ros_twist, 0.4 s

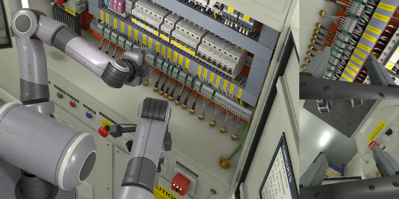R 336 54 208, 0 0 -100, 0 100 0, 94. L 372 437 196, 50 70 -51, 14 51 85, 76. Camera 192 -657 1260, 12 66 -74, 99 -12 6

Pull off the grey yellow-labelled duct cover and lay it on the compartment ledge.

right_twist: {linear: {x: 0.000, y: 0.000, z: 0.000}, angular: {x: 0.00, y: 0.00, z: 0.00}}
right_gripper: {position: 0.094}
left_twist: {linear: {x: 0.038, y: 0.012, z: 0.003}, angular: {x: 0.59, y: -0.26, z: -0.24}}
left_gripper: {position: 0.071}
